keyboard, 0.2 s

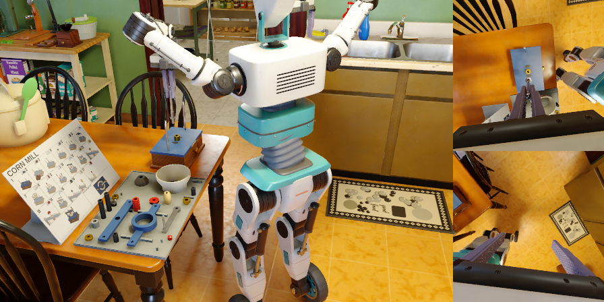R 310 516 1962, 0 100 0, 86 0 51, 128. L -249 661 1667, 0 100 -1, 97 -1 -26, 11. Base. Camera 1732, -1 49 87, 100 3 0

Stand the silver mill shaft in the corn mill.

L> d5 f16 w11 e1 x11
